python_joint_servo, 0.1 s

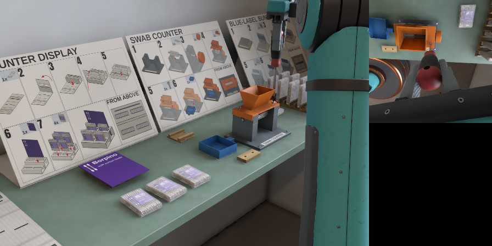R joints 43 13 75 0 92 114, 598 -492 261, 0 0 -100, 40 -92 0, 31. Camera -125 416 500, 72 -58 -39, -62 -78 0
arm.servo_j([0.742, 0.228, 1.316, 0.000, 1.597, 1.991])
arm.gripper.move(0.031)

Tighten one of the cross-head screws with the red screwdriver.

arm.servo_j([0.743, 0.224, 1.321, 0.001, 1.589, 1.362])
arm.gripper.move(0.022)
